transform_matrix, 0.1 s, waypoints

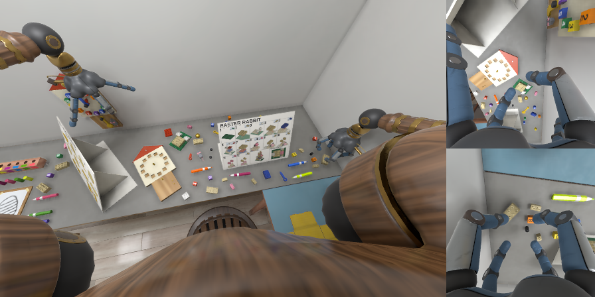R 388 -676 109, 0 1 -100, 62 79 0, 76, tips 0 -48 179, 48 0 179, 0 47 178, -48 0 179. L 696 430 344, 0 0 -100, 78 63 0, 38, tips 0 29 178, 144 0 159, 1 -29 178, -146 0 158. Base. Camera 100 -13 857, 48 -9 -87, -18 -98 0
right matrix: -0.786 0.619 -0.001 0.388 0.619 0.786 0.007 -0.676 0.005 0.005 -1.000 0.109; gripper: 0.076; thumb: 0.000 -0.048 0.179; index: 0.048 0.000 0.179; middle: 0.000 0.047 0.178; ring: -0.048 0.000 0.179
left matrix: -0.632 0.775 -0.001 0.696 0.775 0.632 0.002 0.430 0.002 0.001 -1.000 0.344; gripper: 0.038; thumb: 0.000 0.029 0.178; index: 0.144 0.000 0.159; middle: 0.001 -0.029 0.178; ring: -0.146 0.000 0.158
base: 0.000 0.000 0.000

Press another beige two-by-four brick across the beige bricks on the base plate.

right matrix: -0.779 0.627 -0.002 0.388 0.627 0.779 -0.003 -0.689 0.000 -0.003 -1.000 0.104; middle: 0.000 0.048 0.178
left matrix: -0.631 0.776 -0.006 0.696 0.776 0.631 0.002 0.430 0.006 -0.003 -1.000 0.343; gripper: 0.039; index: 0.146 0.000 0.157
